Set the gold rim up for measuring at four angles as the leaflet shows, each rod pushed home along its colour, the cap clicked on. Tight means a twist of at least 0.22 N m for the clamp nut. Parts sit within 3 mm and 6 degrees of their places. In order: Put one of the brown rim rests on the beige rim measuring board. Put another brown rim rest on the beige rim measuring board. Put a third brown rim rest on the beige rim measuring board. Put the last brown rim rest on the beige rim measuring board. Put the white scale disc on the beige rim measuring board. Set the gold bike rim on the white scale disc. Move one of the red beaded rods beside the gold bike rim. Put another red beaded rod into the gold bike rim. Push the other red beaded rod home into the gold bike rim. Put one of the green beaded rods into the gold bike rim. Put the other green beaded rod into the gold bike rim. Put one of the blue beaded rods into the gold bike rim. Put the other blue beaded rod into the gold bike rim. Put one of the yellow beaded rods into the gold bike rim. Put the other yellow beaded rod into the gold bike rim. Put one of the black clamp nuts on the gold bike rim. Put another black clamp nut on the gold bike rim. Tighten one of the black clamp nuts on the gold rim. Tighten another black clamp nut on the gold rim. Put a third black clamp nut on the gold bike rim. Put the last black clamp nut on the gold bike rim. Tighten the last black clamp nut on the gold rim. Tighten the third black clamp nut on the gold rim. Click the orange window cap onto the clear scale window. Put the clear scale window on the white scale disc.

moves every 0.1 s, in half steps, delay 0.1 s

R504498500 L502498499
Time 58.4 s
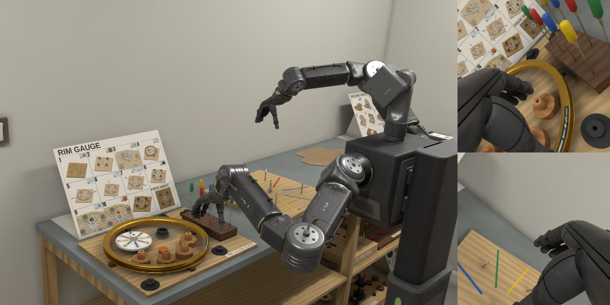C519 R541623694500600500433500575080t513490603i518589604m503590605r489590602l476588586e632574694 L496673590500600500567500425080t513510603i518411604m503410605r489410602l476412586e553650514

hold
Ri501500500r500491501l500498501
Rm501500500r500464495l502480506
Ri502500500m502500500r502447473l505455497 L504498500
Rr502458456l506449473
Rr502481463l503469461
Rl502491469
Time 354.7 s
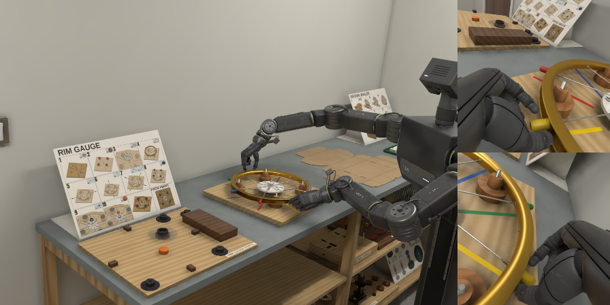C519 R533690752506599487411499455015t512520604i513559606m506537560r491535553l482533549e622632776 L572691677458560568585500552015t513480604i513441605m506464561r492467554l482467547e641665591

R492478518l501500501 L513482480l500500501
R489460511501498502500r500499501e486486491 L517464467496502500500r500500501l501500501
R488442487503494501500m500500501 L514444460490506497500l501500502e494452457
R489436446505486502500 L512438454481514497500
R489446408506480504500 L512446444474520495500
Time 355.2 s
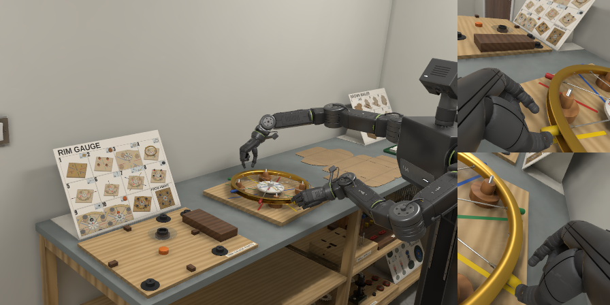C519 R531684753506599487412499453015t512520604i513559606m505536562r492534555l482533550e621630776 L574686673459562567586501551015t513480605i513441605m505464562r492466556l482467549e642662586

R489460380509474505500 L513464435467524494500
R488470367509470507500 L514474428465526493500
R490476383507474506500 L514478428462526491500e511420442
R495484422 L514480428462528491500
L515480429462528491500
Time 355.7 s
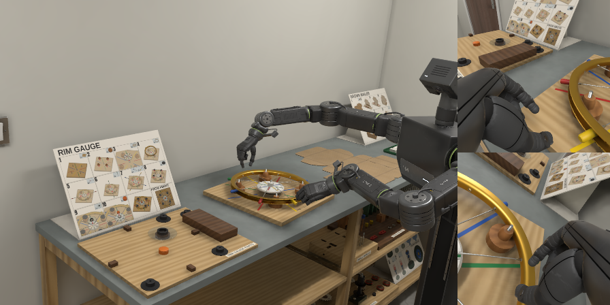C519 R527677732504600494421499439015t512520604i513559606m505536562r492534555l482533550e615627769 L576680659472577557593507536015t513480605i513441605m505464562r492466556l482467550e642648575

L515482429462528491500
L513482441469522493500
L510488460
hold
hold
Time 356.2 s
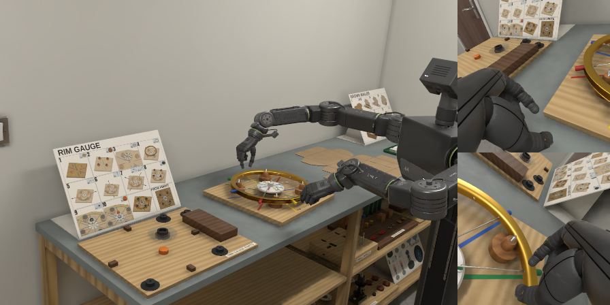C519 R527677729504600494422499437015t512520604i513559606m505536562r492534555l482533550e614626768 L579677648483588543598509520015t513480605i513441605m505464562r492466556l482467550e646636567

hold
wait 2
Rt500500501
Rt500497502i500504501m500500504
Rt500488502i500514501m499502517
Rt500478500i503521500m498520535
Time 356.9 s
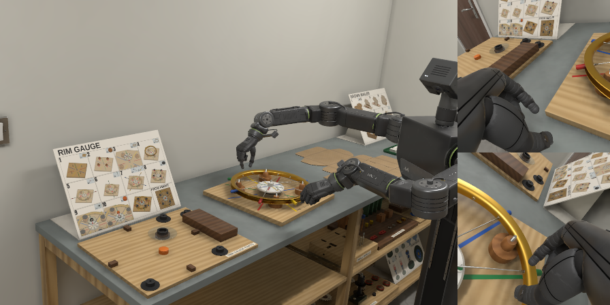C519 R527677729504600494422499437018t512518605i513562606m505536565r492534555l482533550e614626768 L579677647484589543598508520015t513480605i513441605m505464562r492466556l482467550e646635566

Rt501475498i505523498m499547537
Rt501481497m500545523
Ri505509498m502533506
Rt500496499m502515500
hold
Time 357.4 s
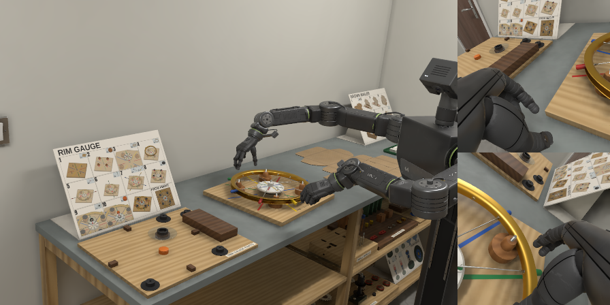C519 R527677729504600494422499437080t513490603i519588604m505586605r492534555l482533550e614626768 L579677647484589543598508520015t513480605i513441605m505464562r492466556l482467550e646635566

hold
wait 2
Lt500503501i500496501m500500504
Lt500513502i500486502m500496519
Lt500523500i503477500m499477536
Lt500525498i506479499m499456537
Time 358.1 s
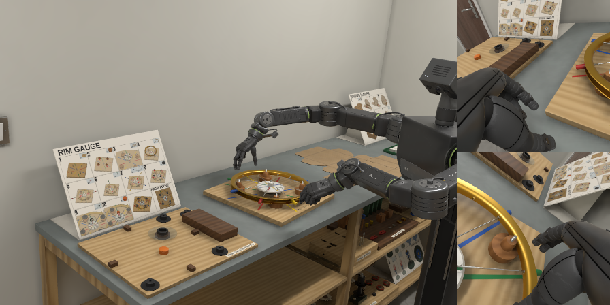C519 R527677729504600494422499437080t513489603i520589604m506590605r492534555l482533550e614626768 L579677647484589543598508520028t512488606i513431607m505463575r492466556l482467550e646635566

Lt500519497i505484497m500456522
Lt500510498i504492498m502468506
Lm502485500
hold
hold
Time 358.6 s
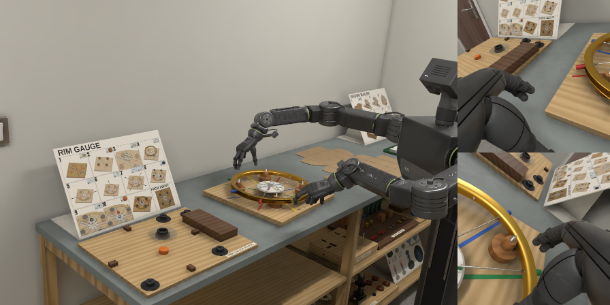C519 R527677729504600494422499437080t513489603i520589604m506590605r492534555l482533550e614626768 L579677647484589543598508520080t512510603i520411604m505412605r492466556l482467550e646635566

Lm500499500 B504503497
B511509493
B519516488
B527522483
B535528478
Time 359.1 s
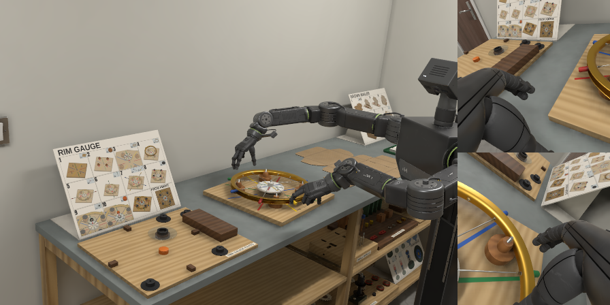C519 R525677728503600493421499439080t513489603i520589604m506590605r492534555l482533550e612626765 L575677645485589543598509517080t513511603i520411604m506410605r492466556l482467550e641635563

B541533474
B547537471
B551540468
B554543466
B556545464
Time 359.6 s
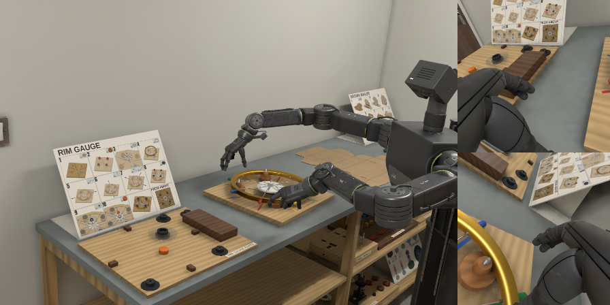C519 R514677722503600493415499448080t513489603i520589604m506590605r492534555l482533550e605626751 L555677635489589545599509507080t513511603i520411604m506410605r492466556l482467550e615635548

B558545464
B557544464
B554543466
B551541468
B547538471
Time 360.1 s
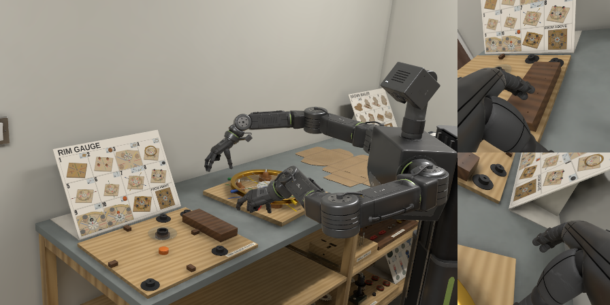C519 R499677717502600493409499459080t513489603i520589604m506590605r492534555l482533550e594626735 L528677625495589546600508495080t513511603i520411604m506410605r492466556l482467550e577635531

B542533474
B535528478
B528522482
B520516487
B512510492
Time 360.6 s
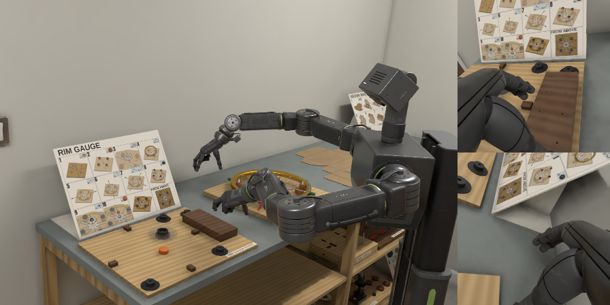C519 R489677714502600493406499466080t513489603i520589604m506590605r492534555l482533550e585626724 L511677620499589546599508487080t513511603i520411604m506410605r492466556l482467550e550635522

hold
hold
hold
hold
hold
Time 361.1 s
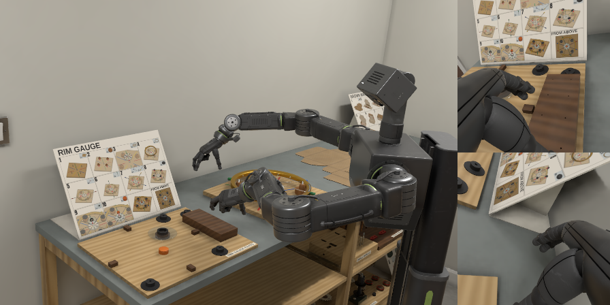C519 R489677714501600493406499467080t513489603i520589604m506590605r492534555l482533550e583626722 L510677620499589546599509486080t513511603i520411604m506410605r492466556l482467550e546635521

hold
hold
hold
R492506454503496501500t500501501i500496501m500498500 L499506481490508502500t500498501i500504501m500502500
R481514409503490501500t500507501i500489501m500493500 L495514461480516504500t500493501i500510501m500507500
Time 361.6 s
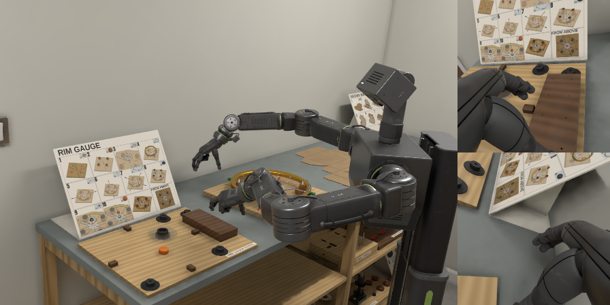C519 R488677714501600493406499467080t513490603i520589604m506590605r492534555l482533550e583626722 L509677620499589546599508486080t513511603i520411604m506410605r492466556l482467550e546635521

R471522369505486502500t500512501i500485501m500488500 L490520444470522506500t500489501i500514501m500512500
R470524355505486502500t500512501i500487500m500488500e449502464 L489522435467524504500t500488501i500512500m500512500
R471526352505486502500i500488500m500488500e442498458 L489522435465524505500i500511500m500512500
R471526352505486502500t500504499i500493500m500488500 L491522439465524503500t500495499i500511500m500512500
R469526353505486502500t500504498i500495500m500489500 L491522439465524505500t500496498i500504500m500511500
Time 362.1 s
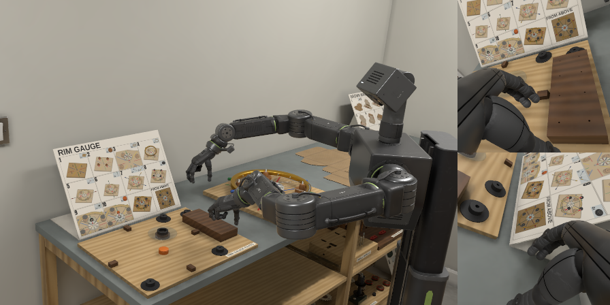C519 R482682690501600496409499459055t513504606i520569605m505573605r492534555l482533550e576627717 L507682609501596528595508470055t513496606i520430606m505427605r492466556l482467550e547631517

R469524353505484502500t500508499i500496500m500495500 L491522439465524505500t500492499i500504500m500505500
R469524351505484502500t500506500i500499500m500499500e432506426 L492524436465526505500t500498500m500501500e506472487
R471524358505486502500t500504500i499496500m500496499l500500499e435506423 L491522439465524505500t500496500i500505499m500503499r500500499e504474490
R480516396503490503500i500499500m500498500l500501500e452504439 L496516457475518503500i500501500m500502500r499500500
Rm500499500l500501500 L499508475t500495500m500501500r499500500
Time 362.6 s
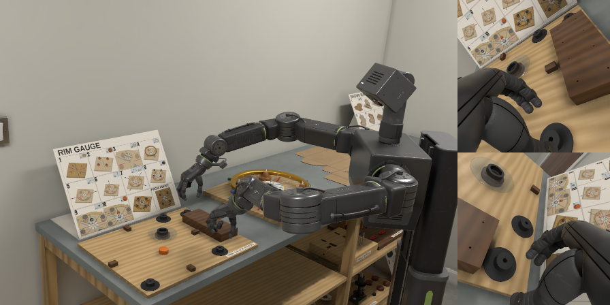C519 R475687662501600500413500450040t513511605i520564605m505564605r492534555l482533550e563627705 L505687597500600505589502454041t513490605i520437605m505436605r492466555l482467550e549626513

R498502479t500506500i500498500m500498500l500500499 L501502491494504500500t500497500i500499500m500501500r500500501
R502500495t500502500i500501500m500501500l500499500 Lt500493499i500503499m500503499r500500499l500500499
Rt500503500i500499500m500499500 Lt500499500i500501500m500501500r501500500l500500501
Rt499500500i500501500m500501500 Lt500499500i500499500m500499500l500500501
hold
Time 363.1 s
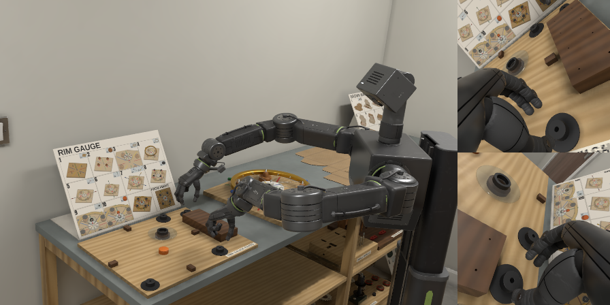C519 R474688657500600500414500449036t513515604i520563605m505563605r492533555l482532550e560627701 L505687594500600500587500451034t513485604i520438605m505438605r492466555l482467550e549625513

Ri500501500
hold
R503500501 Ll500500499
Rt501500500
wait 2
R502516499 L502520499
R502536499 L502540499500498500500
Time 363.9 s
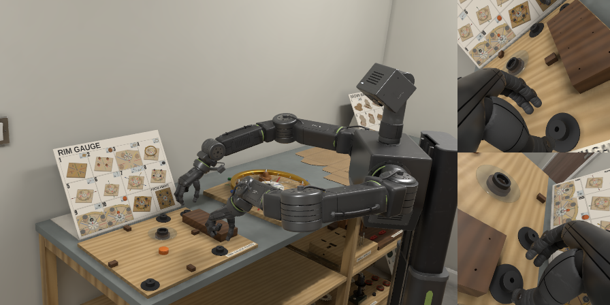C519 R474688657500600500414500449037t513514605i520564605m505564605r492533555l482532550e560628701 L504687594500600500587500451036t513485604i520436605m505436605r492466556l482467550e549625513

R502554499 L502558499
R502556499 L503560501
R503542501500500500500 L503544501
hold
L504508499
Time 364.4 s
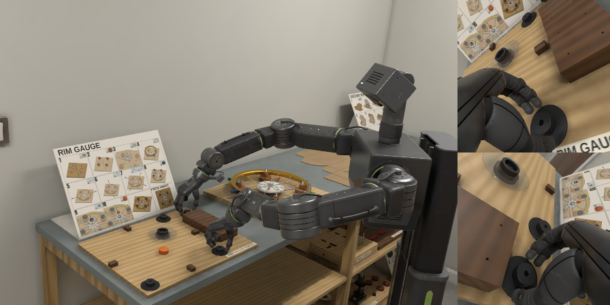C519 R474697657500600500414500449037t513514605i520564605m505564605r492533555l482532550e559632699 L504697595500600500588500452036t513485604i520436605m505436605r492466556l482467550e549631514

hold
hold
L502500499
hold
hold
hold
L503500501
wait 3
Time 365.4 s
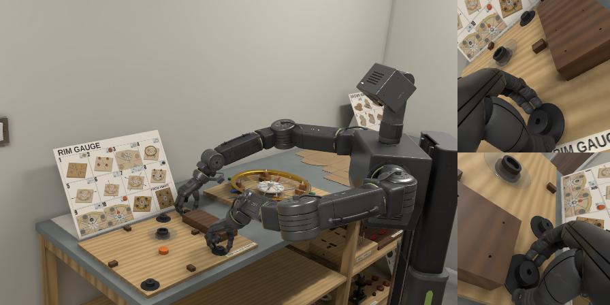C519 R474698658500600500414500449037t513514605i520564605m505564605r492533555l482532550e559633699 L505698595500600500588500452036t513485604i520436605m505436605r492466556l482467550e549632514

Rt500503500i500497500m500497500 L502498499t500497500i500502500m500502500
Rt500508500i500491500m500492500 Lt500492500i500508500m500508500
Rt500512500i500488500m500488500 Lt500489500i500511500m500511500
Rm500492500 Lt500489500i500511500m500511500
Rt500505499i499498499m500498499 Lt500497500i500501500m500501500
Rt501510497i499497498m500497498r500500498l501501498 Lt501491497i499501499m500502498r499500498l500500498
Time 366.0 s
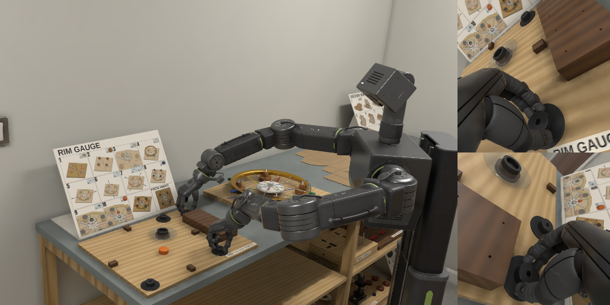C519 R474698658500600500414500449020t513522605i520555606m506555606r492533555l482532550e559633699 L505698595500600500588500452019t513478605i520446606m506445606r492466556l482467550e549632514

Rt501515495i499494498m499494497 Lt501485495i499503498m499504497
Rt501513496i499493498r500500497l501500498 Lt501487496i499505498m499506497r500500497l501500498
R504494499t501513496i499491498m500492497l500500498 L503494501t501487496i499508498m500509497l501499498
R508470503500502500500m500492497r500500498 L507472508500506500500r500500498
R513442512500504500500i499492498r500500498l500500498 L513442516500512500500t500488496r500500498l500500498
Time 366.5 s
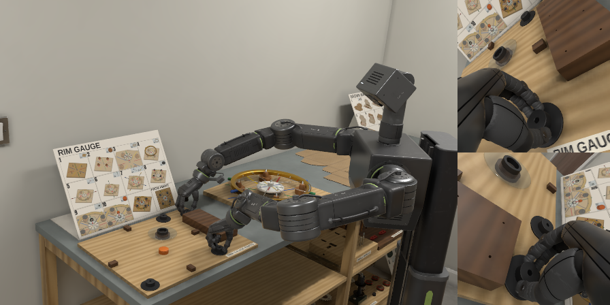C519 R474698657500600500414500449018t513524604i520555605m505555605r492533552l482533547e559633699 L505698595500600500588500452018t513475604i520445605m505444605r492466552l483466547e549632514

R527412530500508500500e524448540 L522412534498524501500t500487496r500500498l500500498e495446509
R540394546500514500500t501514496r500500498l500501498e537436550 L534394553500534500500e490434519
R548382556500518500500 L542382567500542500500m499507498r500500498l500500498e490426528
R551384557499518498500 L543386569500544500500
R539414543499514498500r500501498l500501498 L532414552500534500500
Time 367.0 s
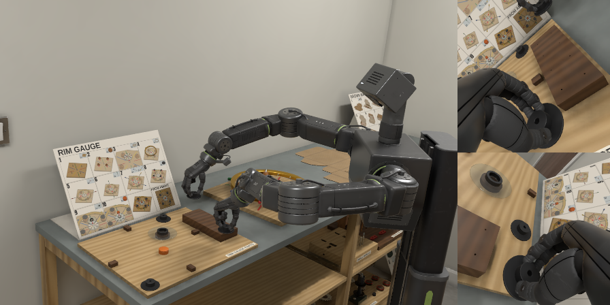C519 R480680664499600500411499455018t513524604i520554605m505555605r492533549l482534544e565623707 L509680603500600500577500436018t513476604i520446605m505445605r492466550l482466544e548622516

L520450529r500499499l500499499
R510480509
hold
Rt500514496r500501499 Lr499499499
hold
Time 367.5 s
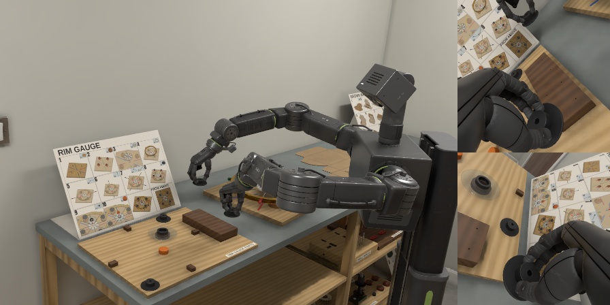C519 R483672669500600500409500460018t513524604i520554605m505555605r492534548l482535543e571619712 L512672608500600500569500428018t513476604i520446605m505445605r492466548l482465543e547616519

hold
hold
B499498496
B495492484
B490483467
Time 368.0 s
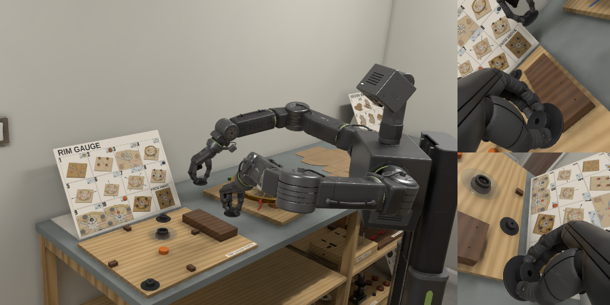C519 R484672670500600500408500460018t512524604i520554605m505555605r492535547l482535543e571619713 L513672609500600500569500427018t513476604i520446605m505445605r491465548l482465543e547616519

B485475450
B481469438
B478466431
B477465430
B478467433
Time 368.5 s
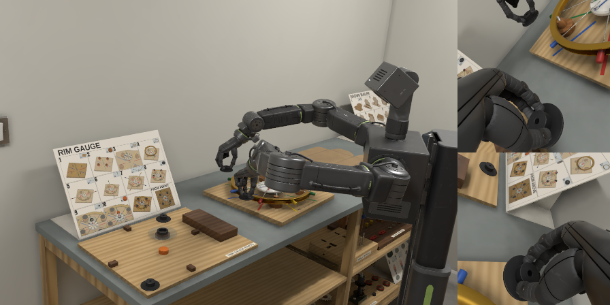C519 R511672713500600500402500479018t512524604i520554605m505555605r492535547l482535543e601618734 L527672647500600500553500415018t513476604i520446605m505445605r491465548l482465543e543616548

B482472442
B486478456
B492486473
hold
hold
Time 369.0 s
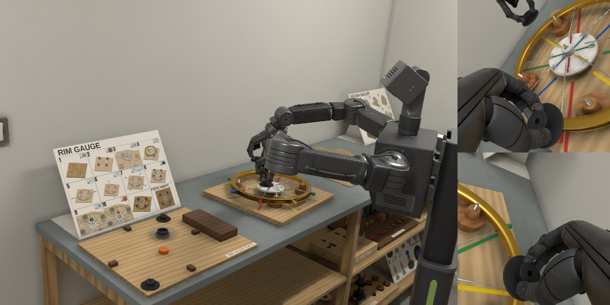C519 R539672742500600500400500495018t512524604i520554605m505555605r492535547l482535543e635619751 L545672675499600500539500408018t513476604i520446605m505445605r491465548l482465543e544616578

hold
hold
hold
hold
hold
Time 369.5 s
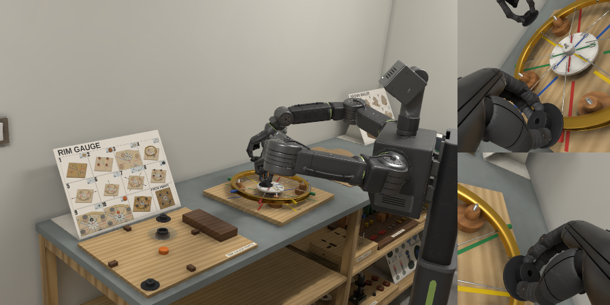C519 R538672742500600500400500495018t512524604i520554605m505555605r492535547l482535543e635619751 L544672674500600500539500408018t513476604i520446605m505445605r491465548l482465543e544616578

hold
R529504512500506500500t502514496m500493498r499501500 L520502513500510500500
R556512527500512500500 L542504530500522500500
R571532538501520502500 L558512542500532500500t499487496r500499499
R565550534501520502500 L558520543500536500500i499506498m500508496
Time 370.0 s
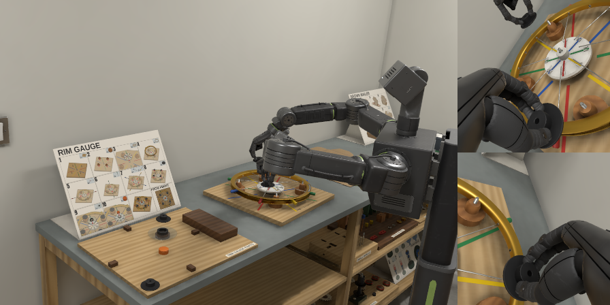C519 R542673744500600500400500498018t513523604i520554605m505555605r491536547l482535543e638619752 L547672677500600500533500406018t513476604i520446605m505445605r491465548l482465543e544616580

R543546522500516500500 L546534535502536499500
L533546523502534499500
L520538513502526499500
R503500497
L506508500
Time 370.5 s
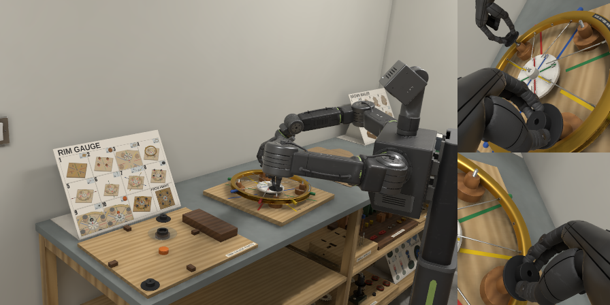C519 R549680748500600500400500507018t513523604i520554605m505555605r491536547l482535543e646621755 L554679683500600500511500401018t511476604i520446605m505445604r491464547l482465543e543621587

hold
Lt502486496i499505499m500507498
hold
hold
hold
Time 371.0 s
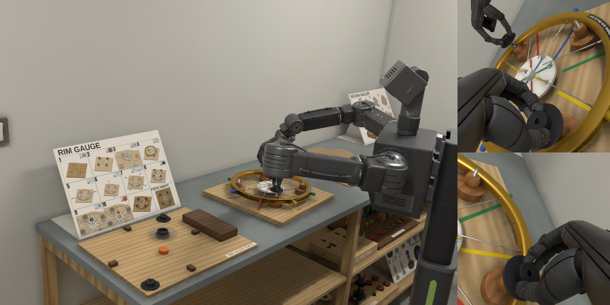C519 R549679748500600500400500507018t513523604i520554605m505555605r491536547l482535543e646621755 L555680683500600500510500400018t512476604i519446605m505445605r491464547l482465543e543622587

hold
hold
L500498496
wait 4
R501500497 L504500499
R501506497501500502500 L506504498502500499500
R501510497 L506510498504500499500
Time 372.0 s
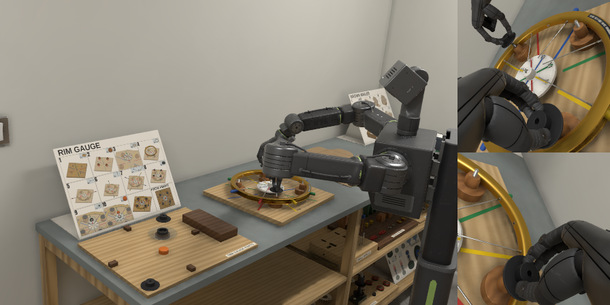C519 R549679748500600500400500507018t513523604i520554605m505555605r491536547l482535543e646621755 L555680683500600500510500400018t512476604i519446605m505445605r491464547l482465543e543622587

R501514497 L506514498
R503514497 L503514497e500504500
R503514497e493502499 L501514497
R501514497 L501514497
R501512497 L502514499
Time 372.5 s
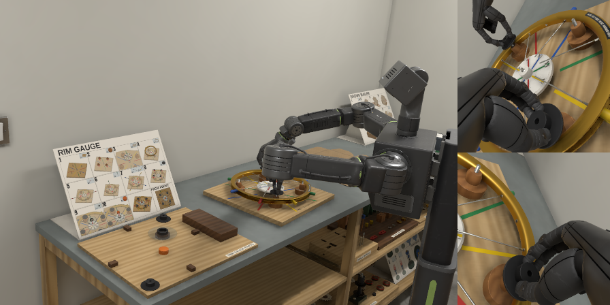C519 R549682748499600500400499507018t513523604i520554605m505555605r491536547l482535543e646623755 L555682683501600502510502401018t512476604i519446605m505445605r491464547l482465543e543623587

R501510497
L501506497
hold
hold
Rt500512496i499494498m500494497 Lt501489497
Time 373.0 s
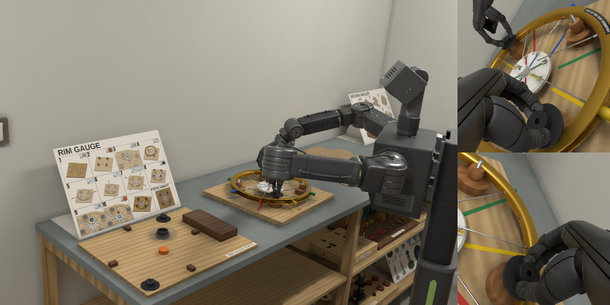C519 R549684748499600500400499507018t513523604i520554605m505554605r491536547l482535543e645623754 L555684683501600502510502401018t512476604i519446605m505445605r491464547l482465543e543623587

Rt500505499i500498499m500498499 Lt500495499i500502499m500503499
Rt500499500i500501500m500501500 Lt500501500i500499500m500499500
Ri500501500 Lt500501500
Rt500499500i500502500m500502500 Lt500501500i500498500m500498500
Rt500498500i500502500m500502500 Lt500502500i500498500m500498500
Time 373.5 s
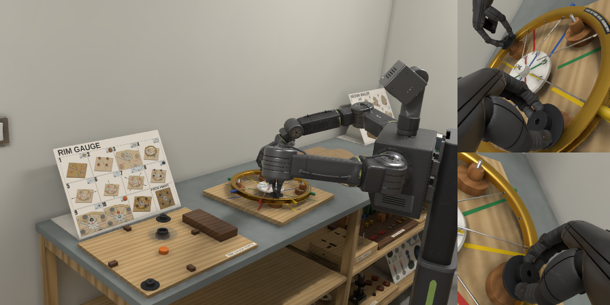C519 R549684748499600500400499507022t513521604i520556605m506556605r491536547l482535543e645623754 L555684683501600502510502401021t512478604i520444605m505443605r491464547l482465543e543624587

Rt500496500i500504500m500504500 Lt500503500i500497500m500497500
hold
Rt500498500m500503500r500500502l500499503 Li500498500r500500503l500500502
Rr500499503 Lt500501500i500498500m500499500r500501503l500501503
Rr500498506l501499505 Lr500502506l500502505
